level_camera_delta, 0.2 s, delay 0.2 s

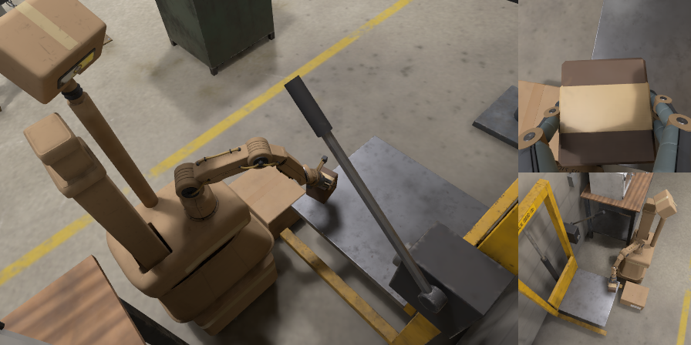R 103 1159 789, 33 82 46, 79 1 -61, 82, tips 0 -48 122, 10 49 123, -10 48 123. Camera 1619, -10 80 59, 99 12 0

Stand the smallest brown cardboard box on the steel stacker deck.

R558521456499519499485t500533496i500471498m500471498
